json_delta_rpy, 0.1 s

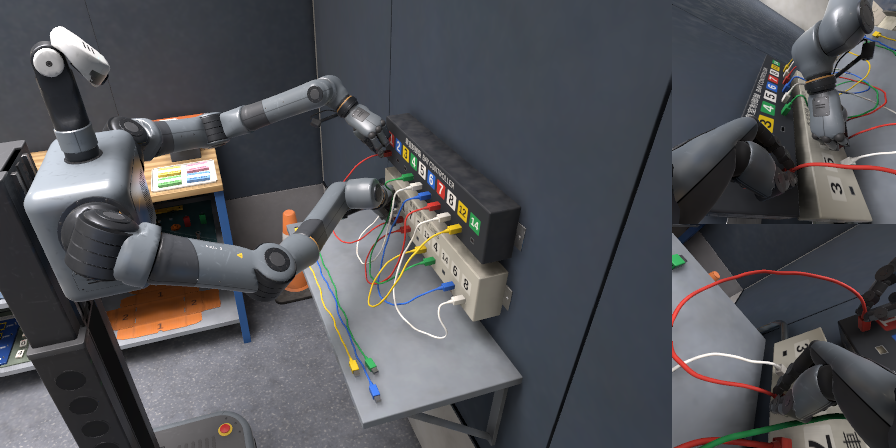R 724 118 123, 50 1 -87, 32 93 19, 0, tips 18 31 125, 24 48 124, 6 44 68, -13 41 60. L 723 210 283, 49 -1 -87, -32 93 -19, 0, tips 18 -34 124, 24 -51 124, 6 -44 67, -13 -40 59. Base. Camera 274 -962 870, 21 81 -55, 96 -28 -4

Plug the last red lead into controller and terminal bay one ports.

{"right": {"middle": {"middle_x": 0.0, "middle_y": 0.0, "middle_z": -1.0}}, "left": {"middle": {"middle_x": 0.0, "middle_y": 0.0, "middle_z": -1.2}}}
